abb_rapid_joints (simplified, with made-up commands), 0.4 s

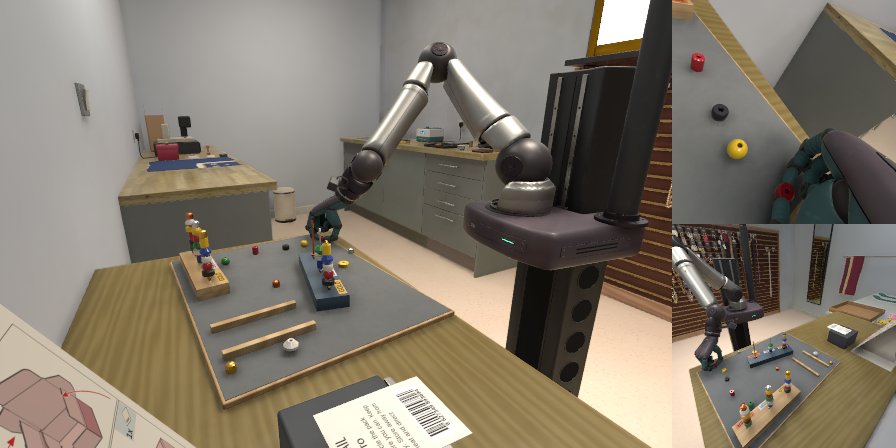R joints 68 46 55 119 -111 42 116, 487 -207 6, 8 7 -99, 63 -77 0, 4, tips 18 32 106, 19 60 108, 7 44 69, -10 40 62, -21 40 56. Torso joints 659. Base. Camera 704 667 334, -27 -92 -30, -96 29 -2
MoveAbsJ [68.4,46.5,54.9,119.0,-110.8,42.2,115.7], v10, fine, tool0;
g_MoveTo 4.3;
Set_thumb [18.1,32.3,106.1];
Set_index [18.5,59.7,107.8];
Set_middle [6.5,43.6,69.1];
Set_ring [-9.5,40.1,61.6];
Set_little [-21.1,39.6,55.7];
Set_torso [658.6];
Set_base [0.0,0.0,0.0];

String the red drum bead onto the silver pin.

MoveAbsJ [69.6,41.3,58.2,119.4,-103.4,39.0,108.1], v80, fine, tool0;
g_MoveTo 0.0;
Set_thumb [18.0,34.4,104.5];
Set_index [19.2,55.5,105.8];
Set_middle [6.5,43.6,64.8];
Set_ring [-9.5,40.6,58.9];
Set_little [-21.1,40.1,53.4];
Set_base [0.0,-0.1,0.0];
